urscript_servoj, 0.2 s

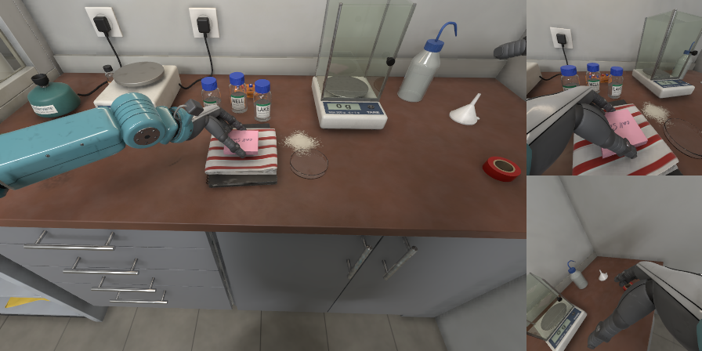R joints 11 127 30 139 -100 77 -12, 460 -308 1196, 76 27 -58, 20 -96 -18, 96, tips 15 -12 123, 21 106 124, 4 106 125. L joints 81 42 -79 98 58 -36 82, 608 67 949, 3 -72 -69, -100 -4 0, 49, tips 17 -3 127, 15 -90 128, 6 -45 63. Torso joints 256. Camera 168 2 1309, 67 2 -74, 3 -100 0
servoj([0.1874, 2.2092, 0.5219, 2.4223, -1.7506, 1.3370, -0.2023]) # right
rq_move(0) # right
set_thumb([0.015, -0.012, 0.123]) # right
set_index([0.021, 0.106, 0.124]) # right
set_middle([0.004, 0.106, 0.125]) # right
servoj([1.4171, 0.7382, -1.3857, 1.7050, 1.0113, -0.6198, 1.4308]) # left
rq_move(124) # left
set_thumb([0.017, -0.003, 0.127]) # left
set_index([0.015, -0.090, 0.128]) # left
set_middle([0.006, -0.045, 0.063]) # left
set_torso([0.256])

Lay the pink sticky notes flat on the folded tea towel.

servoj([1.4027, 0.7425, -1.3807, 1.7203, 0.9807, -0.6236, 1.4566]) # left
rq_move(165) # left
set_thumb([0.017, -0.012, 0.128]) # left
set_index([0.015, -0.081, 0.129]) # left
set_middle([0.006, -0.045, 0.062]) # left
